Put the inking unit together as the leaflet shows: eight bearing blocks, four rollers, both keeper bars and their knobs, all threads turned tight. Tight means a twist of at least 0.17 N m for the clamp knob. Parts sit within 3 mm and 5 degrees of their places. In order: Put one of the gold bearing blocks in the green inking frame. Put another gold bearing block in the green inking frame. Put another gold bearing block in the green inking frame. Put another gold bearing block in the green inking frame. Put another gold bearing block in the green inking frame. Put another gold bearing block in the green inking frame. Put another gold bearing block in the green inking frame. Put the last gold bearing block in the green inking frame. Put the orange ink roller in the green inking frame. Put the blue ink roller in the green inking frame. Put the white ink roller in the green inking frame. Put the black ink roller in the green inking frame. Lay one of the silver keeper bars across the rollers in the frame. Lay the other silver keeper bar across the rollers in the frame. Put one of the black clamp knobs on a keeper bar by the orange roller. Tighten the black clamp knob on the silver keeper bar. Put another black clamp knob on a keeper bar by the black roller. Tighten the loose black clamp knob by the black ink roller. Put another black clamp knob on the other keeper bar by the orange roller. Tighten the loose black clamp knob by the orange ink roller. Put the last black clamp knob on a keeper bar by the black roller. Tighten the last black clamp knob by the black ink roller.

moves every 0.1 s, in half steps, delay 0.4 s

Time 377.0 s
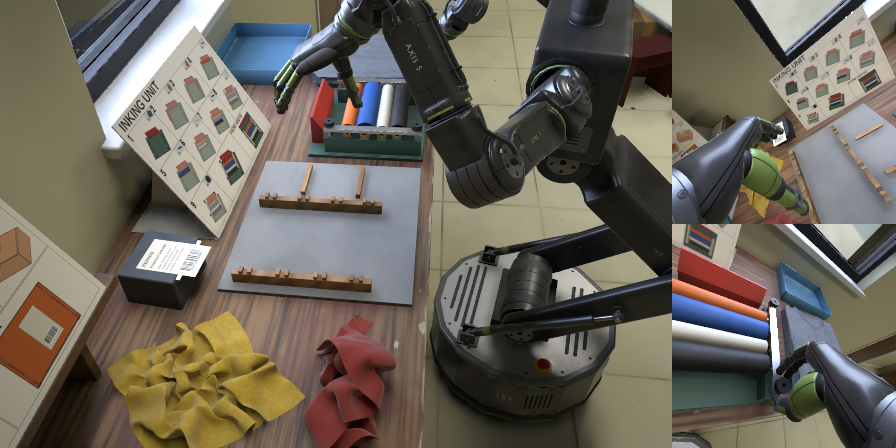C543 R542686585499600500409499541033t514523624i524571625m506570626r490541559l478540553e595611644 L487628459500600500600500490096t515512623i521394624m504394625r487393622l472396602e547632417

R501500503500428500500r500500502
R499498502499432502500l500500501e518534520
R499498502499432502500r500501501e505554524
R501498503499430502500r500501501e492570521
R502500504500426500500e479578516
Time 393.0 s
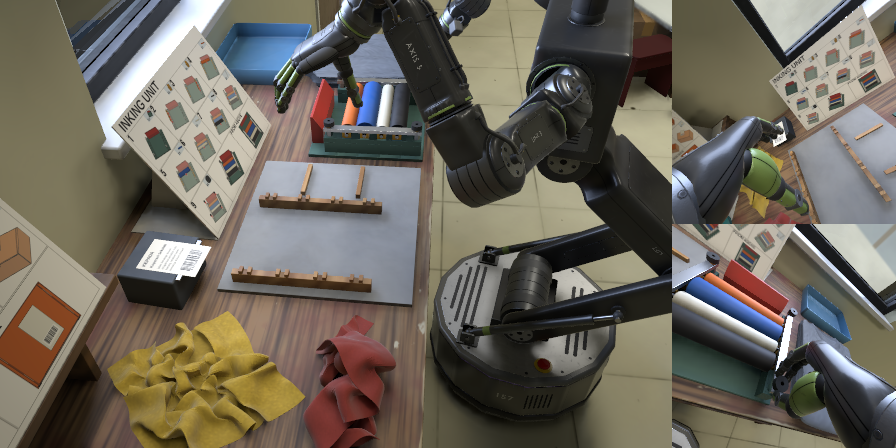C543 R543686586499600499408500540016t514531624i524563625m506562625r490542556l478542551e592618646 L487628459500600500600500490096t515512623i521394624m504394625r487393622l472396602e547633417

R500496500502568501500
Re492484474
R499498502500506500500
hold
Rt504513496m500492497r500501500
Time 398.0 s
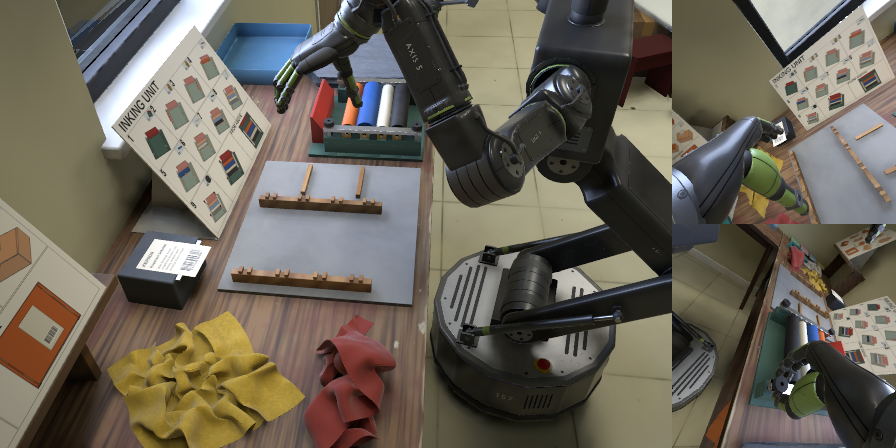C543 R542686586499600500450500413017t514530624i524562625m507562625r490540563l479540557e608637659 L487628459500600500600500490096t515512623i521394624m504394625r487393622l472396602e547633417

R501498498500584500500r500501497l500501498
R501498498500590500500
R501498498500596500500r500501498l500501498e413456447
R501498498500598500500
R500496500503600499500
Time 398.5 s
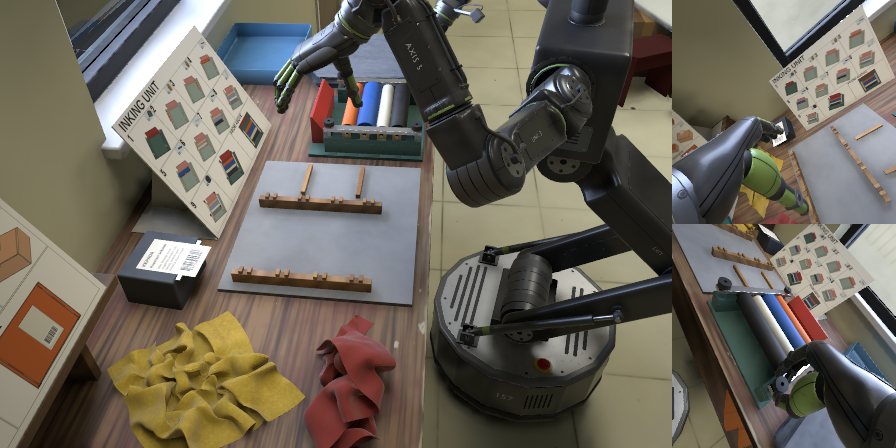C543 R543686586499600499403499476016t513530624i524562625m505562625r490540559l479540554e606627656 L487628459500600500600500490096t515512623i521394624m504394625r487393622l472396602e547633417

R500498500501600498500t505515495r499501499e412470421
R500498500501600498500e424472419
R500498500501600498500e442458416
R500498500501598498500i498492498r500501499e462442411
R500496500503574499500e479452432
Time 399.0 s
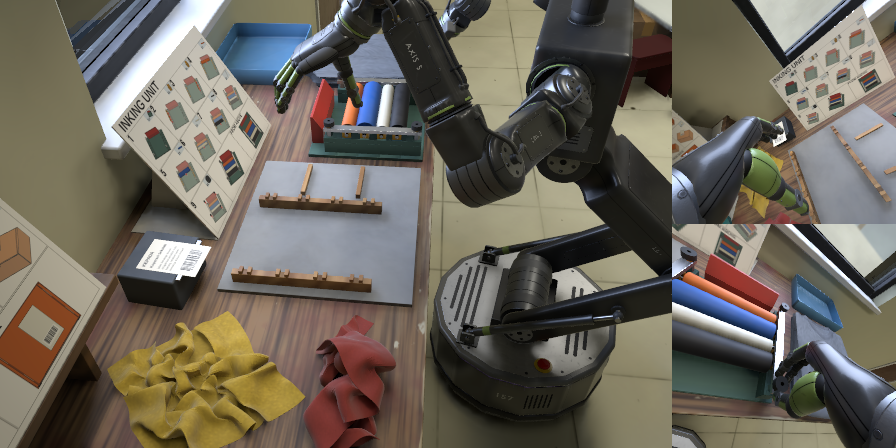C543 R543686586499600499415500553016t513530624i524562625m505562625r490541557l478541551e587619644 L487628459500600500600500490096t515512623i521394624m504394625r487393622l472396602e547633417

R500496500503536499500
hold
R500498500500500500500
Rt504514496m500493497
R500496500500496500500t502507499i500496499m500497499
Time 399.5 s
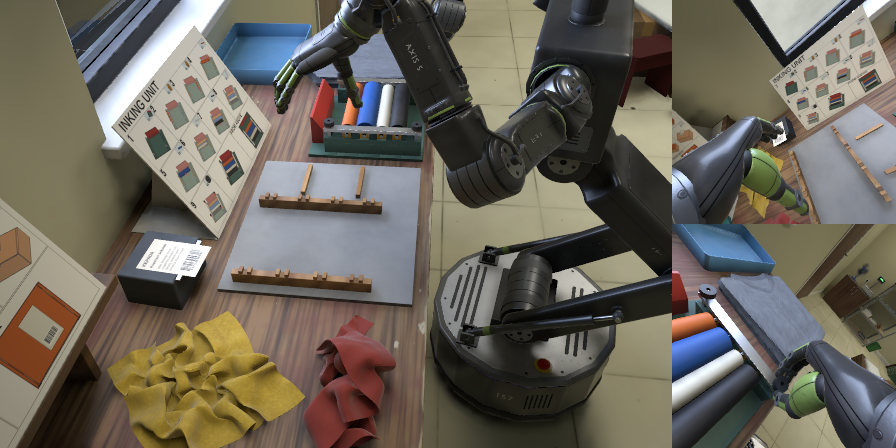C543 R543686585499600499484501599016t514531624i523563625m505562625r490542556l478541551e575608624 L487628459500600500600500490096t515512623i521394624m504394625r487393622l472396602e547633417

R500496500500492500500t500499500i500501500m500501500
R500496500500470500500t500498500i500502500m500502500
R500498500500436500500t500496500i500504500m500504500
R500498500500414500500t500494500i500506500m500507500r500499502l500499502e540498546
R502498501500412500500t501495500m501507500r500499504l501497503
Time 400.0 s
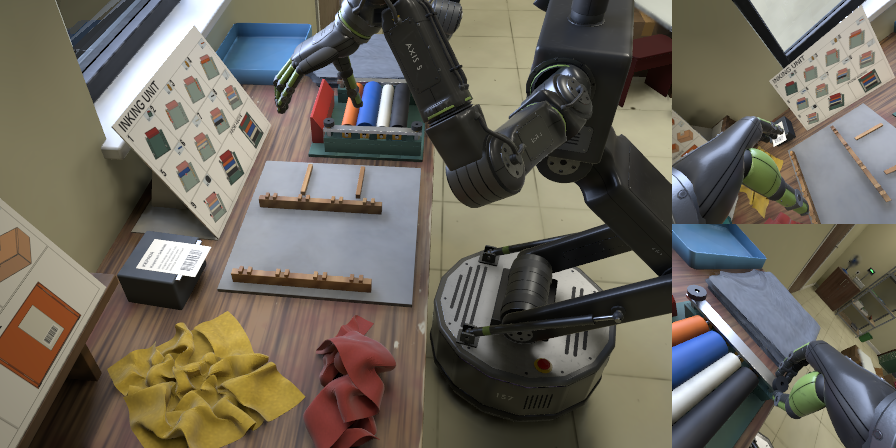C543 R543686585499600500486500599017t514530624i523563625m505562625r490543556l478541551e575608623 L487628459500600500600500490096t515512623i521394624m504394625r487393622l472396602e547633417

R503498502502414501500t501498500i500503500m501504500r500497505l501498505
R503498502502416501500m501501500r500499506l500499503e561520566
R503500502500416500500m500499500r500500504l500500502
R503498502500416500500r500501503l500500502e575534566
R503498502500416500500r500500502
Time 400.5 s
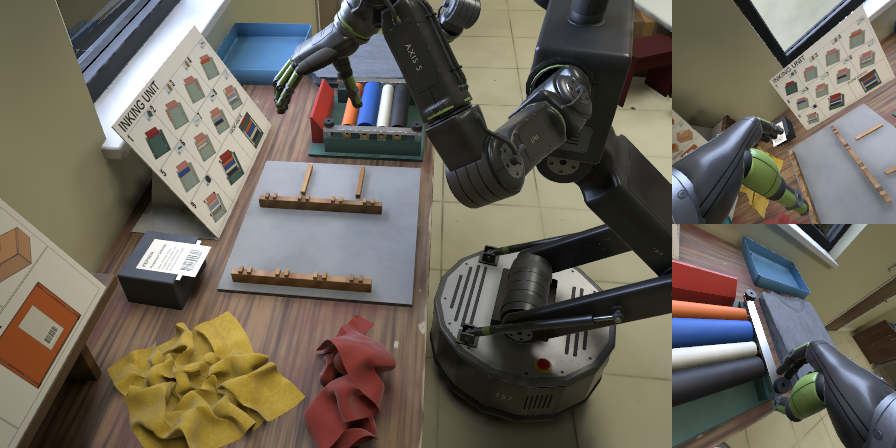C543 R542686585499600499436500577030t514524624i523569626m505570625r490542558l478540553e582608632 L487628459500600500600500490096t515512623i521394624m504394625r487393622l472396602e547633417

R503498502499416502500r500500502l501500502e573536549
R502500501499436502500l501500502
R501498503499470502500r500500501
hold
Rl500500501
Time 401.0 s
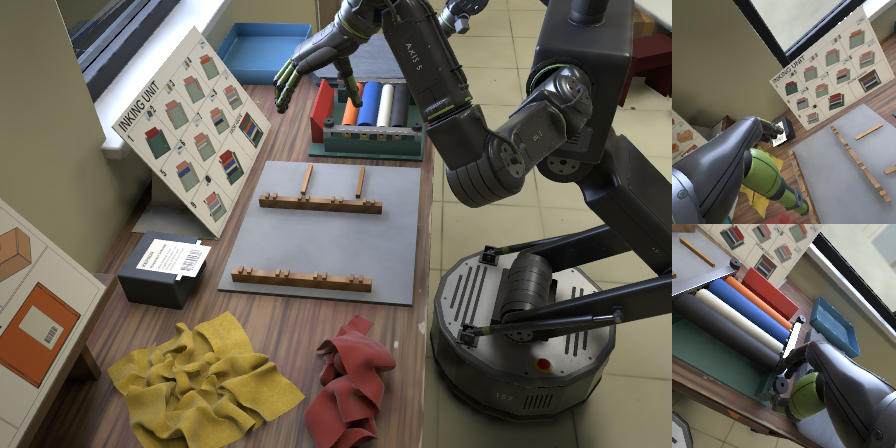C543 R542686585500600500400500508031t515524624i523570625m506570625r490541564l478539557e600616650 L487628459500600500600500490096t515512623i521394624m504394625r487393622l472396602e547633417

Ri500499500m500499500
R502500501500502500500t500504500i500495500m500495500
R502500501500504500500m500495500
R502500501500506500500i500495500m500495500
R502498501500508500500t500503500i500494500m500495500
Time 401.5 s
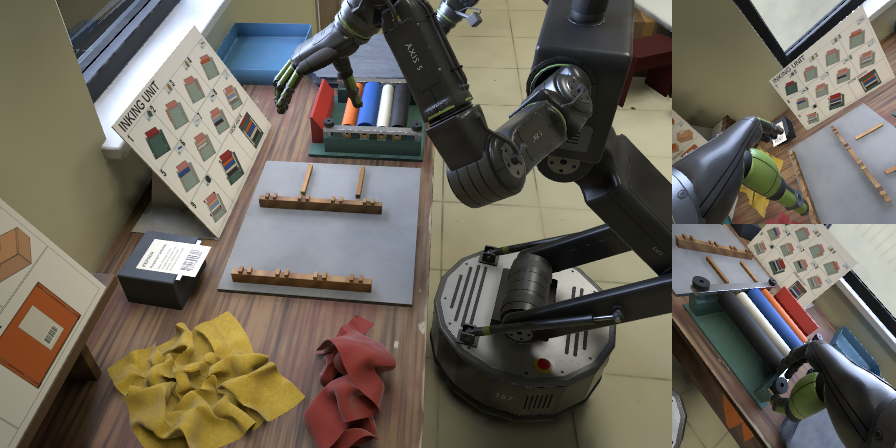C543 R543686585499600500402499479031t515524624i523570625m506570625r490540566l479539559e607619654 L487628459500600500600500490096t515512623i521394624m504394625r487393622l472396602e547633417

R502498501500528500500t500503500i500495500m500495500
R502498501500556500500i500494500m500499500
R500500500498580499500i500498499m500497498e431462451
R502500501498594499500t502509498i499495498m500494497r500500498l500500498
R502498501500602500500t503516495i499493497m500491496r500500497l501500497e412458417
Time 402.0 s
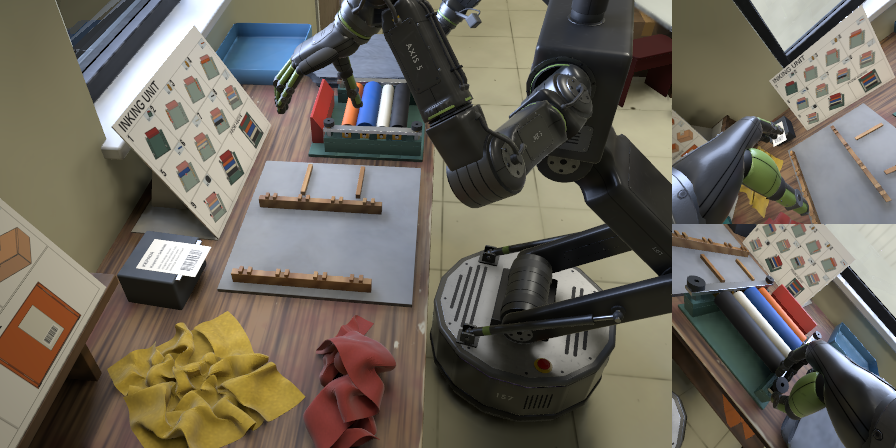C543 R543686585499600500401499484021t515528624i523564626m506564626r490540566l479539560e606619653 L487628459500600500600500490096t515512623i521394624m504394625r487393622l472396602e547633417

R502498501500604500500t503516495i498492497
R502498501500606500500t503516495i498491497m500490496r500500497l501501497e425478417
R501498503498606499500r500500497
R502498501498578499500l500500498
R502498501501536498500t503516495r500500497l500500498
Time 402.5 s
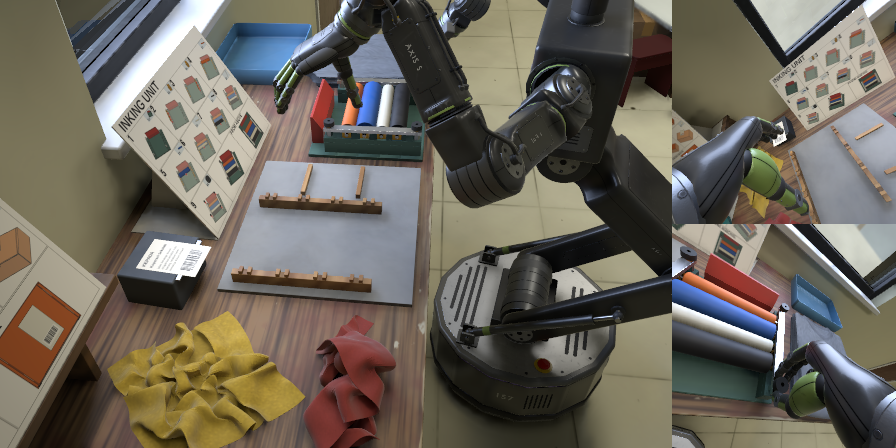C543 R542686585499600499416500554017t514530624i524561625m506563625r490540564l479539558e589610640 L487628459500600500600500490096t515512623i521394624m504394625r487393622l472396602e547633417

hold
Rr500501497l500501498
R503498499
hold
Rt505516495r500501498l500501498
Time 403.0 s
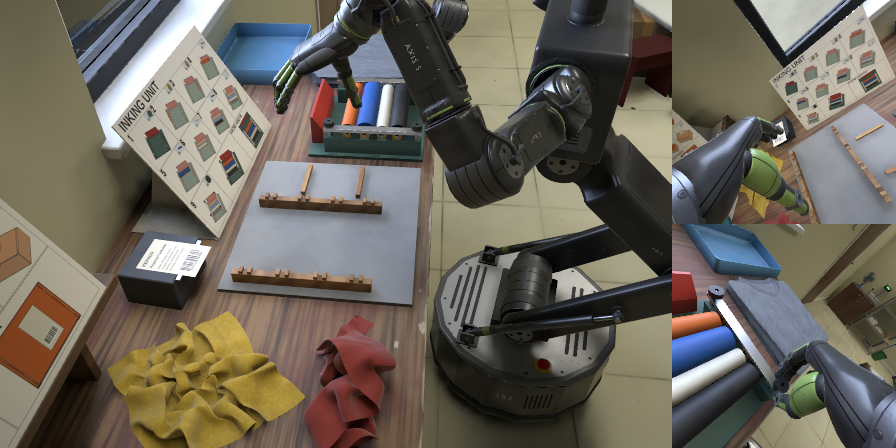C543 R542686585499600500474500596017t514530624i523561625m507563625r490540560l479539555e576608625 L487628459500600500600500490096t515512623i521394624m504394625r487393622l472396602e547633417

R504496500
hold
Rr499501499
hold
hold
R503496499499496502500t503512497i499494498m499493498
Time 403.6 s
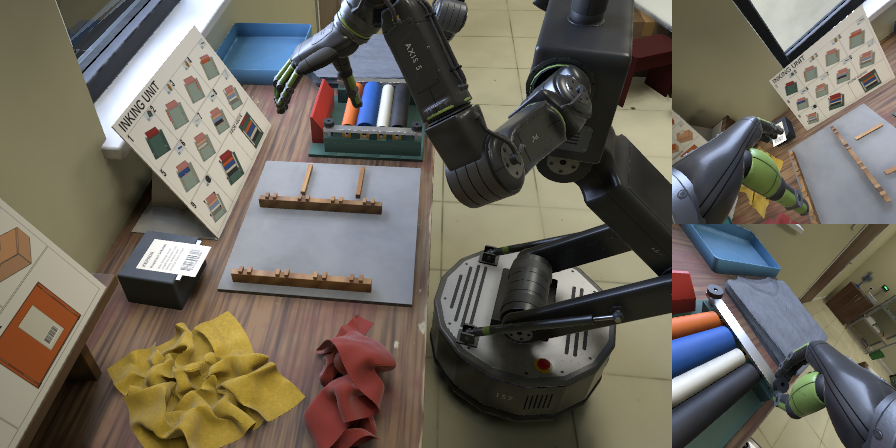C543 R542686585499600500474500597017t514530624i524561625m507563625r490542556l478541551e576608625 L487628459500600500600500490096t515512623i521394624m504394625r487393622l472396602e547633417

R503496499499486502500t501503499i500498499m500498499
R503498499500456500500t500499500i500501500m500501500e520494521
R503498499500424500500t500496500i500503500m500503500
R503496499500406500500t499494500i499506500m500506500r500500501
R503498499499400502500t499493500i499507499m500506499r500499502l500499501e570520575
R503498502501398503500t500497501i500506500r500498506l501498505
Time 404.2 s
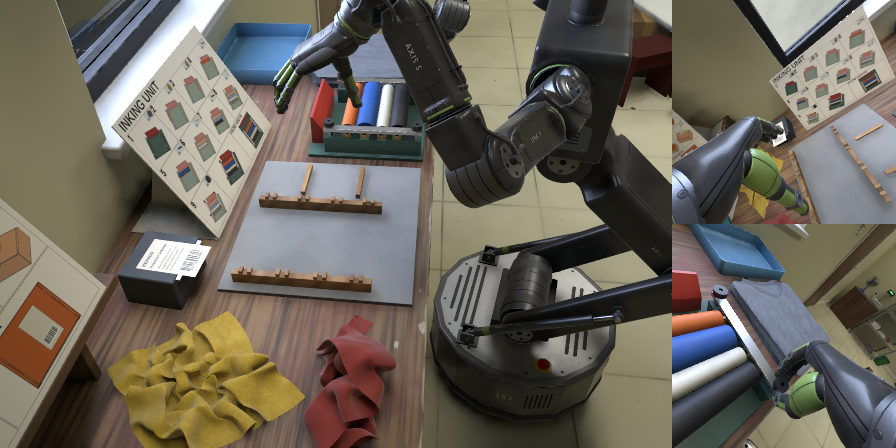C543 R542686585499600500460500591018t515529624i524562625m507564626r490542556l478541551e578608627 L487628459500600500600500490096t515512623i521394624m504394625r487393622l472396602e547633417

R503498502502404501500t500499500i500503500m500502500r500499504l500499504
R503498502502440501500t501501500l500499503
R501500503499478502500m500499500r500500505l500501503
hold
Rl500501503
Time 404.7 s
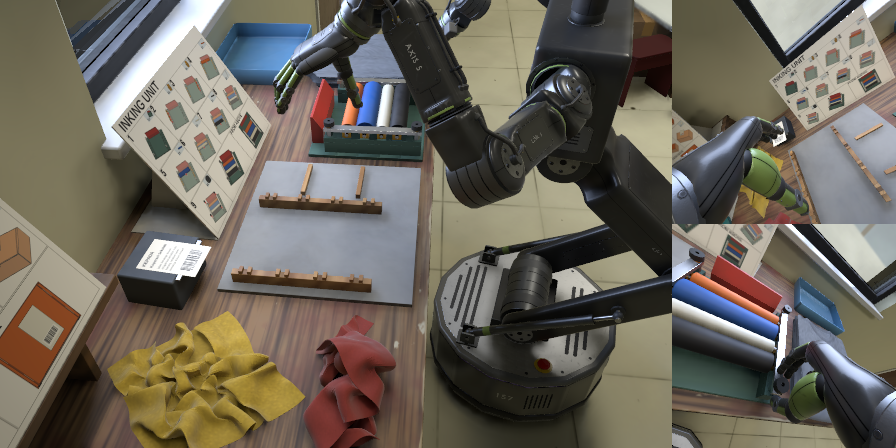C543 R543686585499600500406499533032t514523624i523570625m507571625r490541559l478540554e592612643 L487628459500600500600500490096t515512623i521394624m504394625r487393622l472396602e547633417

R502498501r500500502l500500502
hold
R502498504
Rl501499500
hold
Rl501499500
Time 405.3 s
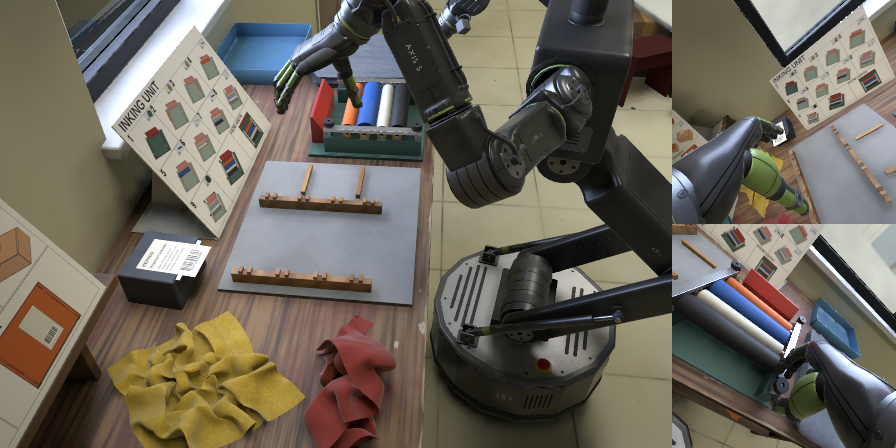C543 R543686585499600500401499516031t515524624i523571625m507570625r490541566l478540559e599616649 L487628459500600500600500490096t515512623i521394624m504394625r487393622l472396602e547633417

Rl501500501
hold
Rt500504500i500496500m500496500l500500501
R502500501500502500500
Rt500504500i500495500m500496500
R502498501500502500500t500503500i500495500m500496500
R501498503500504500500t500503500i500495500m500496500
R501498503500504500500t500503500i500495500m500495500
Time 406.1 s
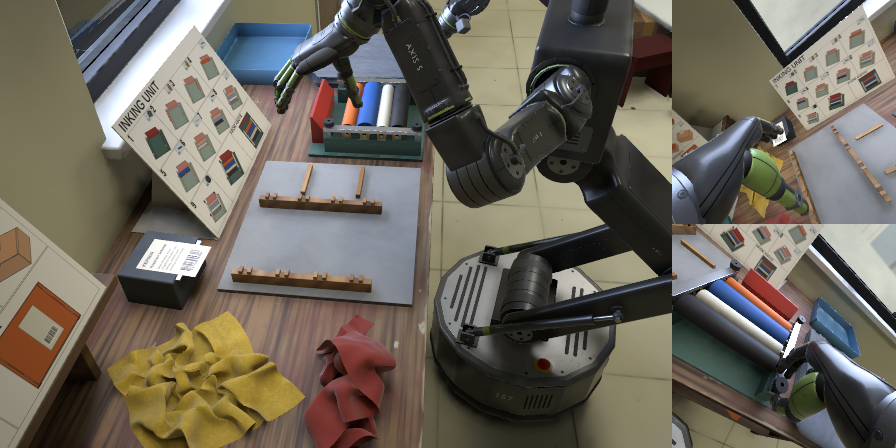C543 R543686585499600500401499516028t515525624i523569625m507568625r490541566l479539560e599616649 L487628459500600500600500490096t515512623i521394624m504394625r487393622l472396602e547633417

R503498502500504500500t500499500i500495500m500501500
R503498502500504500500t500506499i500497499m499497499e499490495
R502500501500512500500t502522492i499490496m499489495r500500498l500500498
R502500501500528500500t503530488i498487494m499485493r500500497l501500497
R502498501500538500500i498487495
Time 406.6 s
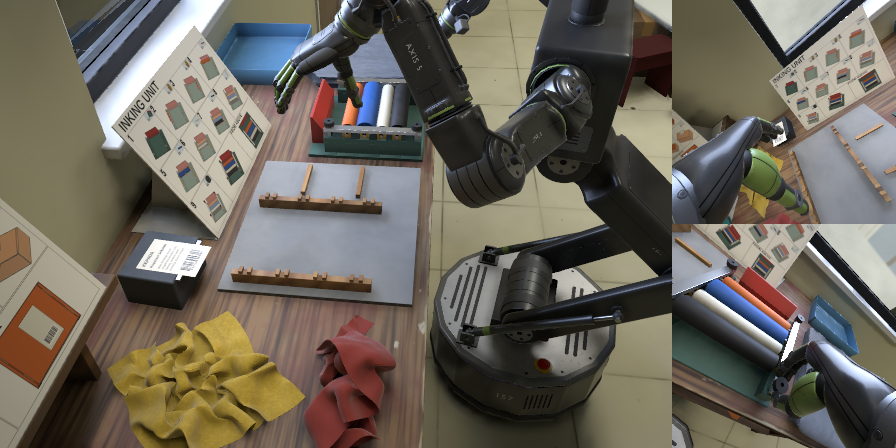C543 R542686585499600500402499519020t515528624i523563625m507564625r490541566l478539560e598616648 L487628459500600500600500490096t515512623i521394624m504394625r487393622l472396602e547633417

R501498503500542500500t504528489i497487495m499485494r500500497l501501497
R501498503500544500500t505529488i497486495m499484493r500500497
R502498504500542500500t506533486i497485494m499482492l501500498e467482465
R502498504498542499500t507536483i497483493m499480490r500500497l500500498
R502498504498542499500t508538481m499479489l500500498
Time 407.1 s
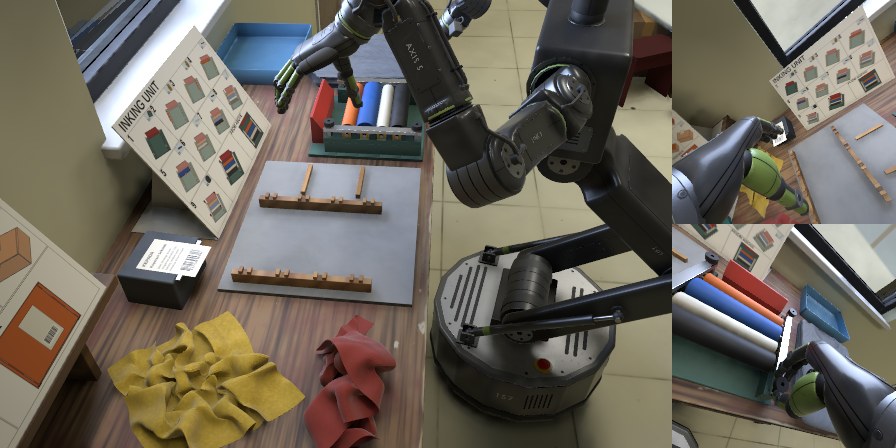C543 R543686585499600500408499540015t514531624i524560625m506564625r490540563l479539557e591612642 L487628459500600500600500490096t515512623i521394624m504394625r487393622l472396602e547633417

R502498504500542500500i496483493r500501497l500500498
R502498504500544500500r500501497l500501498
R502498504500544500500e473490466
R504498505500542500500t512538481m494478489r500501498
R504498505500542500500
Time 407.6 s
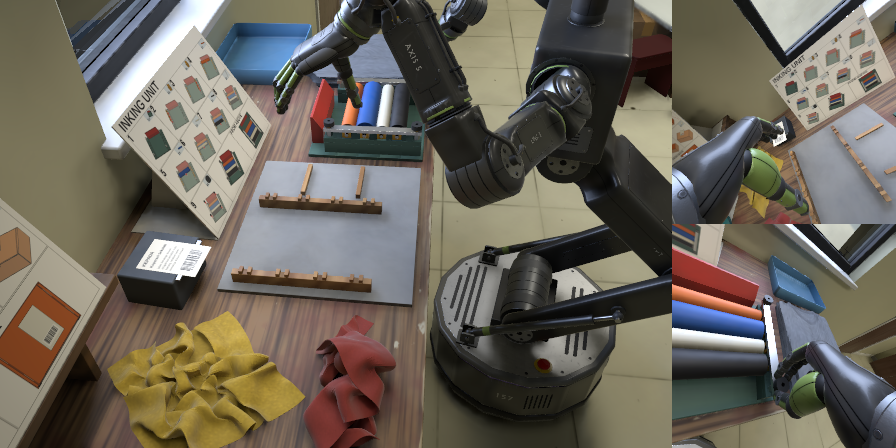C543 R542686585499600499428500569014t513531624i525558624m507564625r490540560l479540554e584609635 L487628459500600500600500490096t515512623i521394624m504394625r487393622l472396602e547633417

R504498505499544497500t516538481i495486494m493477489r500501499l500501499
R505498503499534497500
R507498504500516500500t517539480m493476488r499501499
hold
Rt518539480i497484493
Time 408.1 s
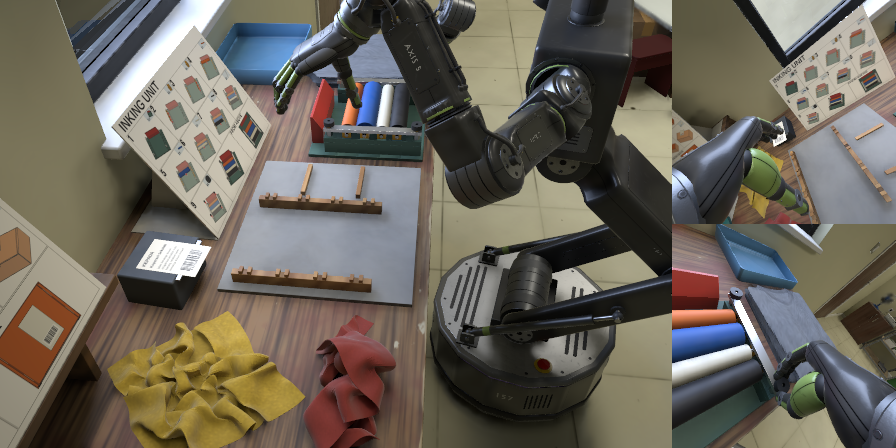C543 R542686585498600500460500591013t509532623i525557624m512564625r490542557l478541552e577608627 L487628459500600500600500490096t515512623i521394624m504394625r487393622l472396602e547632417

hold
Rt509522493i498491497m498488495
R503498502498496499500t498500500i499500500m501501500
R503498502498472499500t498498500i499502500m501503500
R504500500500438500500t499496500i499504500m501505500
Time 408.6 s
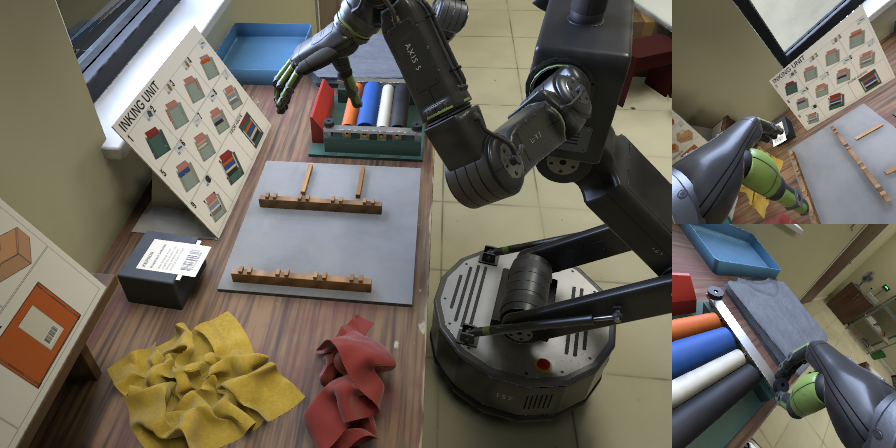C543 R542686585498600500474500596015t511531624i524559625m508563625r490543556l478542551e576608625 L487628459500600500600500490096t515512623i521394624m504394625r487393622l472396602e547632417

R504500500500412500500t502493500i500509500m500508500r500499502l500499501e547502550
R504498500500400500500t504493500i500509500m499507500r501497503l501498505
R503498502502396501500t504496500i500507500m498502500r500498506l500499503
R503498502502394501500t503500500i500502500m498499500r500499504l501498506e588538583
R503498499501416503500r500500503
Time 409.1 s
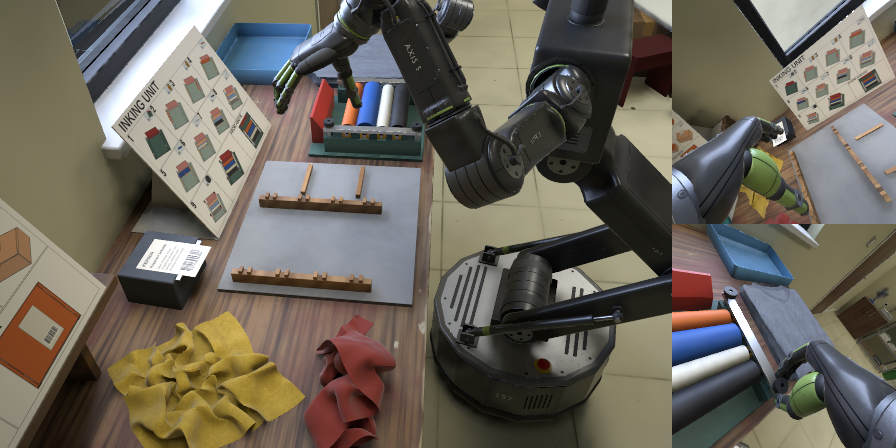C543 R542686585499600500453500588021t510528624i524562625m509566625r489543556l478542551e579609629 L487628459500600500600500490096t515512623i521394624m504394625r487393622l472396602e547632417

R503496499501458503500r500500502
Rr500500502l500500502
R500498500r500500502
Rr500500502
Rr500500502l501500501
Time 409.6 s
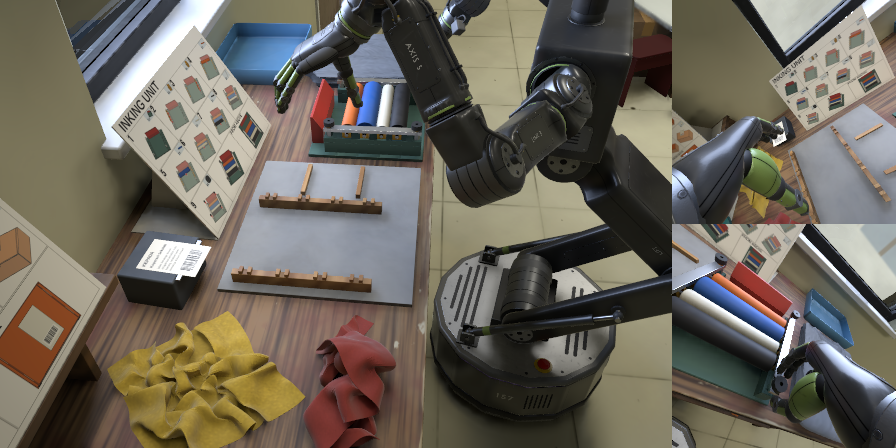C543 R543686586499600500402499521032t514523624i524570625m507570625r490540562l478539557e598615648 L487628459500600500600500490096t515512623i521394624m504394625r487393622l472396602e547632417

Rt501504500i500495500m500495500r500500502
hold
R500498500498502499500t501504500i500495500m500495500
Rt500504500i500495500m500495500
R502498501500502500500i500495500m500495500
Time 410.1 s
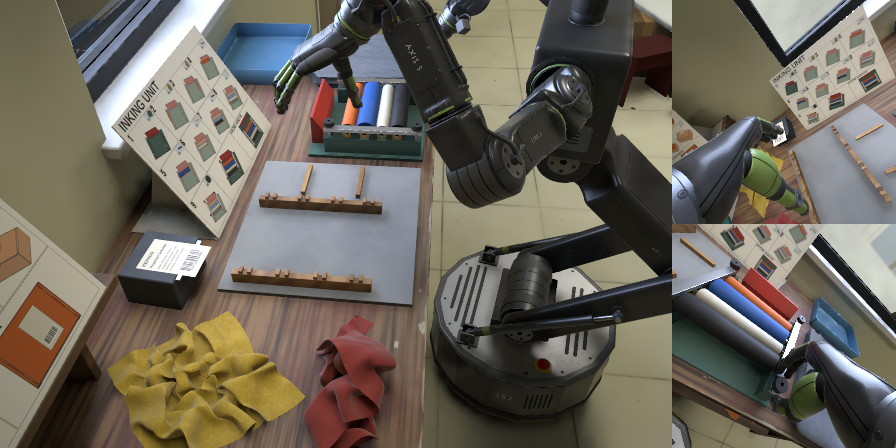C543 R543686586499600501401499516032t514523624i524570625m507570625r490540565l478539559e599616649 L487628459500600500600500490096t515512623i521394624m504394625r487393622l472396602e547633417

R503500502499504502500t500504500i500495500m500495500
R503500502499504502500t500499500m499500500
R503500502500504500500t501515496i499493498m499492497r500500499l500500499
R502500501501506498500t503529488i497486494m499485492r500500497l500500497
R502498501500520500500t505540481i496480491m499479489l501500497
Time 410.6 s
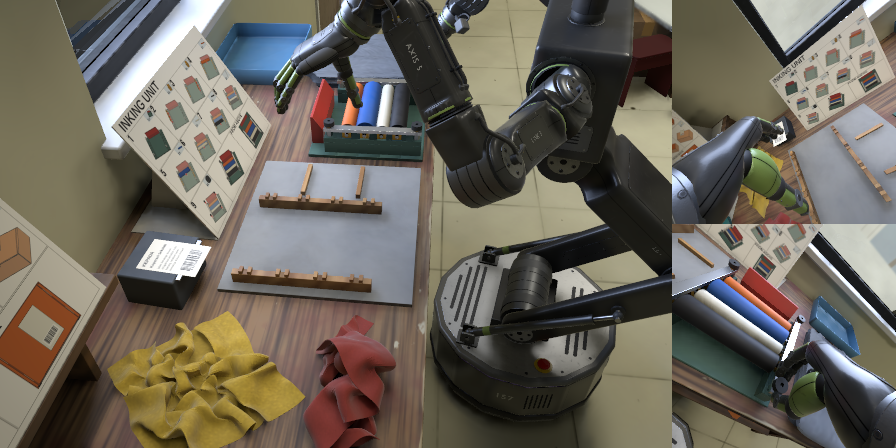C543 R542686585499600500402499518020t515528624i524562626m507563626r490540566l479539560e598616649 L487628459500600500600500490096t515512623i521394624m504394625r487393622l472396602e547633417

R502498501500534500500t504532486i497484493m499483492r500500497
R501498503500542500500t505529488i498486494m498485493r500500497l501501497e464478466
R502498504500544500500t507532486i498485494m497482492
R502498504500544500500t510536483i497484493m499480490r500500497
R501498505500542500500t511538481i497483493m500479489r500501497l500500498
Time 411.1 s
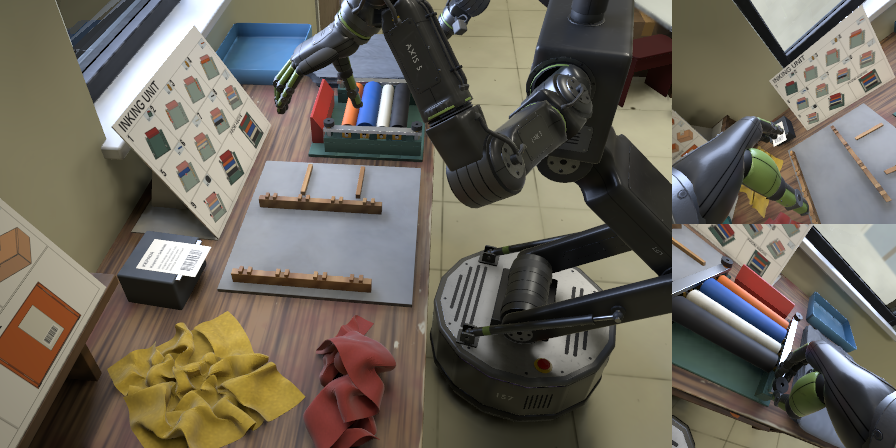C543 R543686585499600500404499529015t513531624i523560625m508562625r490540563l479539557e594614645 L487628459500600500600500490096t515512623i521394624m504394625r487393622l472396602e547633417

R503498506500542500500i497484493m499478488l500500498
R504498505500544500500t512537481r500501498l500500498e468486463
R504498505500544500500
R503498506501544498500t516537482m493476488r500501498l500501498
R503498506499544497500t518536482m493475487
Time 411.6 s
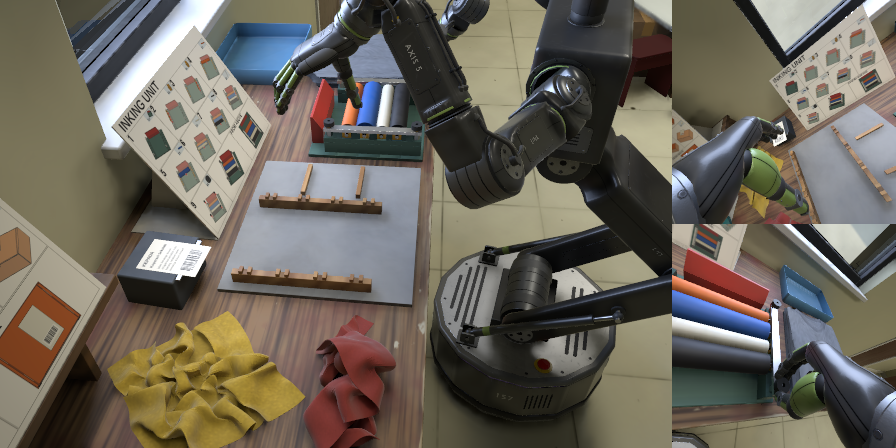C543 R542686585499600500420499560015t510531623i524558624m510564626r490540560l479540554e587611638 L487628459500600500600500490096t515512623i521394624m504394625r487393622l472396602e547633417

R504498505498544499500
R504498505498544499500t520537481r499501499l500501499
R505498503500540500500
R505498503500526500500t522538481m497477488r499502500e489494482
hold
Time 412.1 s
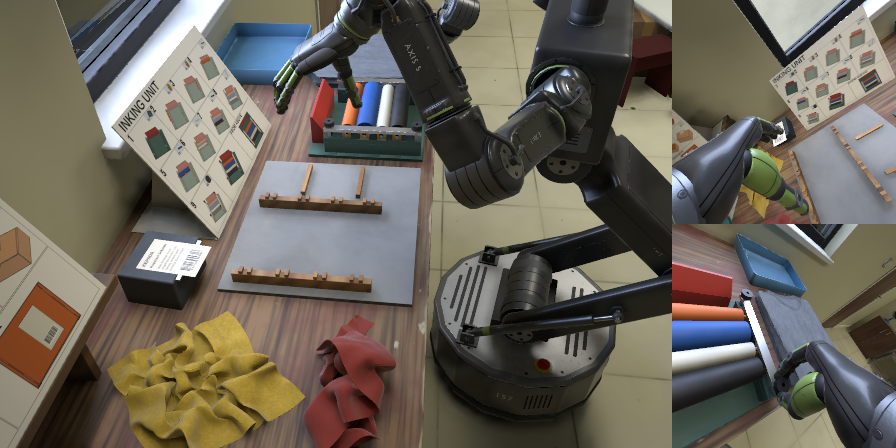C543 R542686585499600500449499586013t506532623i525557624m510564625r490541557l478541551e579609630 L487628459500600500600500490096t515512623i521394624m504394625r487393622l472396602e547632417

Rt523538480i496485493m497477487r500501500
R503498502
Rt516530488i496488495m496481491
R502498501500498500500t505511498i498495499m502494498
R501498503500490500500t498499500i499500500m505503502
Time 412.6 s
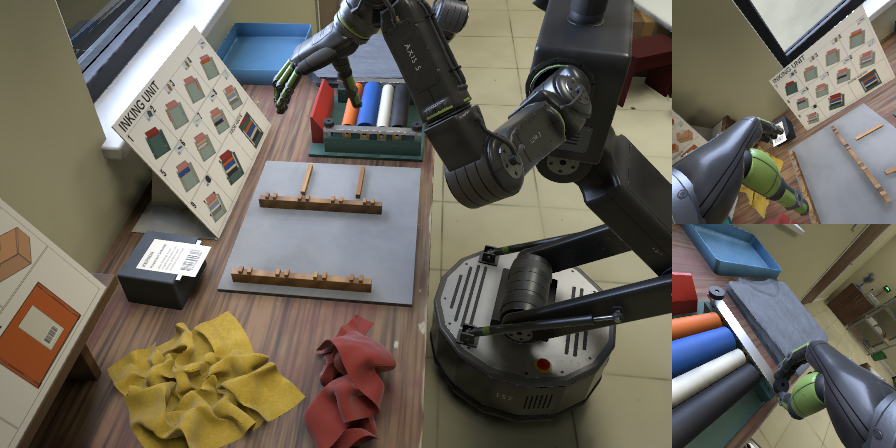C543 R542686585498600500473500596013t507532623i525558624m510563625r490543556l478542550e576608625 L487628459500600500600500490096t515512623i521394624m504394625r487393622l472396602e547632417

R502498501500458500500t499497500i500502500m505505501
R502498501500424500500t500495499i500504499m503507500
R503498502500406500500t504492500i500509500m501509499r500498504l501498502e557510565
R503498502500400500500t507492501i499509501m498507500r500499503l501498505
R504498500500398500500t506497501i498506501m498502500r500498507e583530580
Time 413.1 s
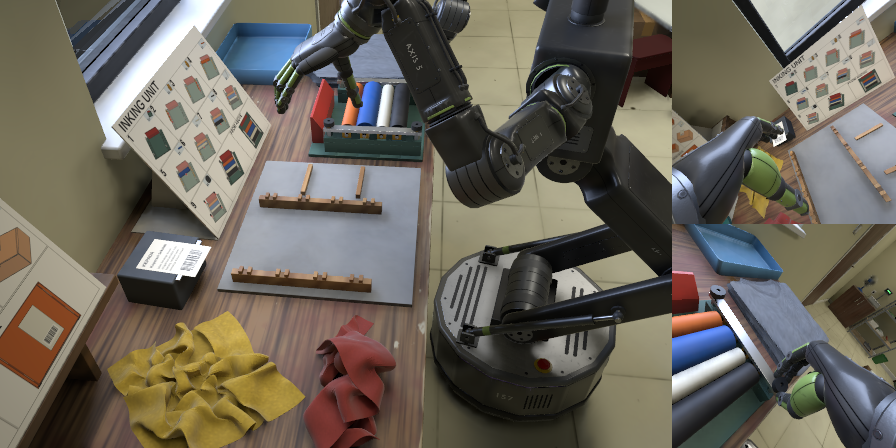C543 R543686586498600500469499595015t508531623i526560625m507562625r490543556l478542550e576608626 L487628459500600500600500490096t515512623i521394624m504394625r487393622l472396602e547632417

R504498500502404501500m498499500r500500504l499501504
R502498501501438503500r500500504l500499504
Rt501501500m499499500r500500502l500499504
Rr500500502l501499503
hold
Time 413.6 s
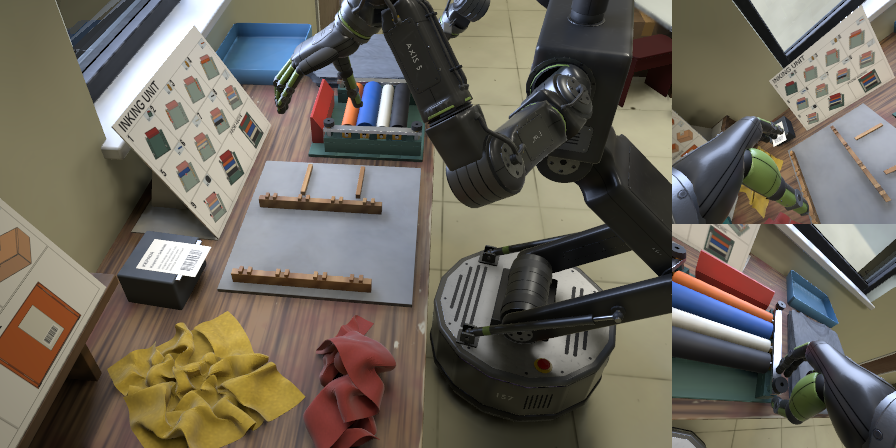C543 R543686586500600500409500542034t513521624i525570625m508572625r490542560l479540554e592613643 L487628459500600500600500490096t515512623i521394624m504394625r487393622l472396602e547633417

Rr500499501
Rr500499501
Rt500504500i500495500m500495500r500499501
hold
R502498501500502500500i500495500m500495500
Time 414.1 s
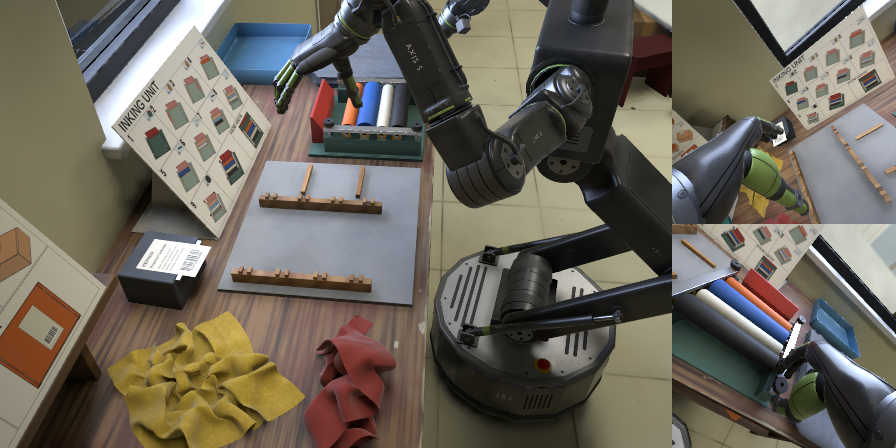C543 R543686585499600500401499515032t515523624i524570625m507570625r490541565l479539559e599616649 L487628459500600500600500490096t515512623i521394624m504394625r487393622l472396602e547633417

R502498501500504500500t500503500i500495500m500495500
Rt500503500i500495500m500495500
R502498501500504500500i500495500m500498500
R503498502500504500500t501505499i500496499m500497499
R503500502500504500500t502521493i498490496m499490495r500500498l500500498
R503500502500512500500t504534486i497483493m499483492r500500497l501500497
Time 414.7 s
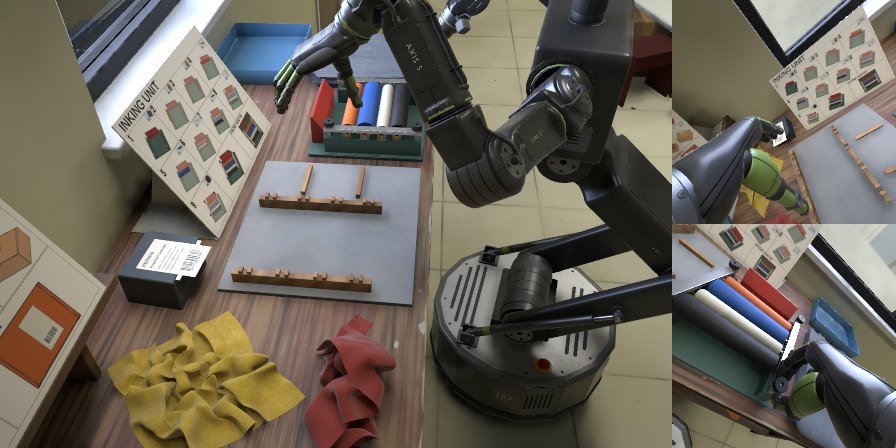C543 R543686585499600500402499517021t515527624i524563626m507564625r490540566l479539559e598616649 L487628459500600500600500490096t515512623i521394624m504394625r487393622l472396602e547633417

R502498501500528500500t503527490i497486495m499486494e473482475
R502498501500540500500t503526490i497485495m499486494r500500497l501501497
R502498501500542500500r500500497
R501498503498542499500t506528489i498485494m499484493l500500498
R502498504498542499500t508532486i497483493m500482492r500500497l500500498
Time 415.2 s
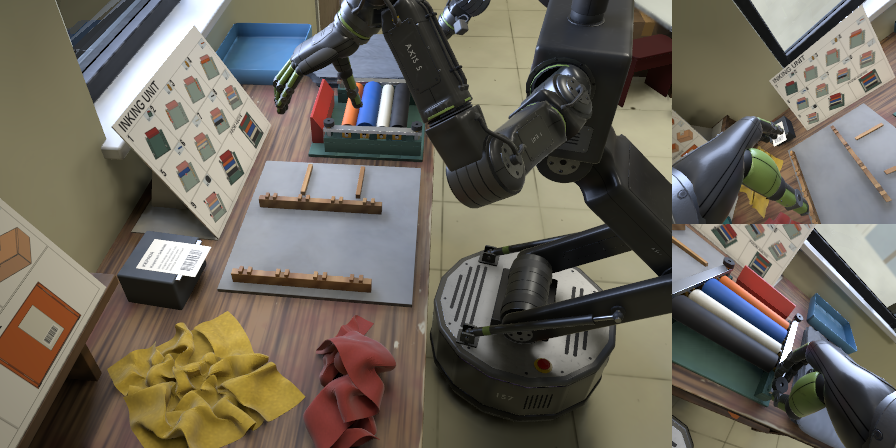C543 R543686585499600500403499522016t515530623i524561625m506562625r490540564l479539558e597616648 L487628459500600500600500490096t515512623i521394624m504394625r487393622l472396602e547633417

R502498504500542500500t510536483i497482492m500480490l500500498e466482462
R502498504500542500500t512537482r500501497l500501498
R502498504500544500500m497479489l500501498
R503498502500544500500t515537482
R503498502500542500500t517537482m494478489r500501499l500501499
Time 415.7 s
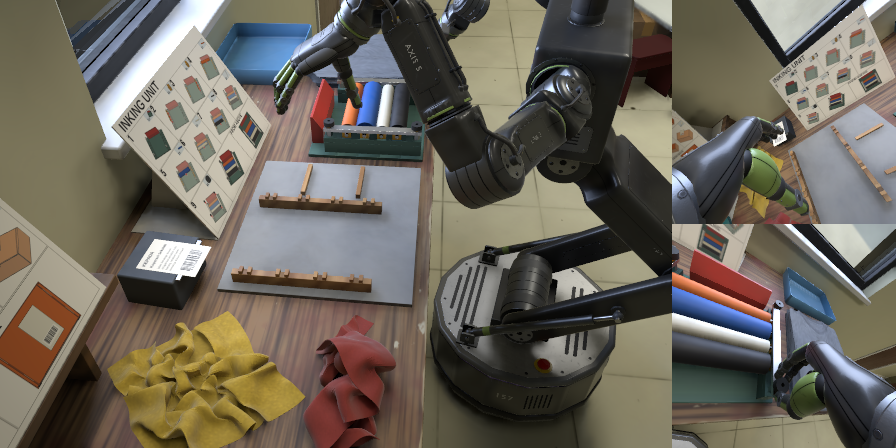C543 R542686585499600499420499560014t509531623i524559625m507563625r490540559l479540554e586611637 L487628459500600500600500490096t515512623i521394624m504394625r487393622l472396602e547633417

R505498503501542498500t520537481m494477488l500501499
R507498504499544497500
R505496503498544499500t524536482r499501499e481494473
R505496503498534499500
R504496500500518500500t526536481i495484492m495477487
